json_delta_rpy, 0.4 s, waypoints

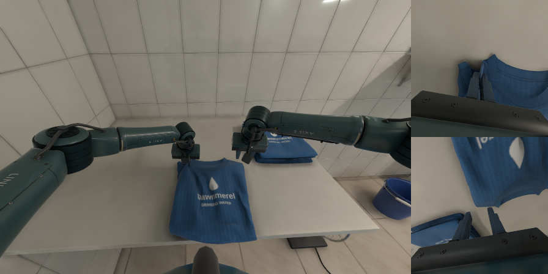R 538 -149 922, 31 -3 -95, 11 99 1, 36. L 588 83 828, 23 4 -97, 0 -100 -4, 5. Base. Head 0 36. Camera 117 0 1320, 81 0 -59, 0 -100 0

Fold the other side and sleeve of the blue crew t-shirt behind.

{"right": {"position": {"x": 0.0, "y": 0.1, "z": 0.1}}, "left": {"position": {"x": -4.6, "y": -1.1, "z": 24.4}, "rotation": {"roll": -1.7, "pitch": -0.1, "yaw": 0.6}, "grip": 0.03}, "head": {"pan": 0.1, "tilt": 0.0}}
